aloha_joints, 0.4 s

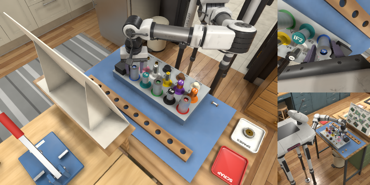R joints -43 105 87 107 75 89 71, 705 -96 967, 0 0 -100, 70 -71 0, 51. Torso joints 613. Base. Camera 1123 299 1572, -45 -39 -80, -66 75 0
[-0.758, 1.833, 1.511, 1.870, 1.304, 1.545, 1.245, 0.46, 0.613, 0.000, 0.000, 0.000]

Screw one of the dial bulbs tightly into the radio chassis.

[-0.757, 1.858, 1.481, 1.854, 1.272, 1.570, 1.242, 0.46, 0.613, 0.000, 0.000, 0.000]
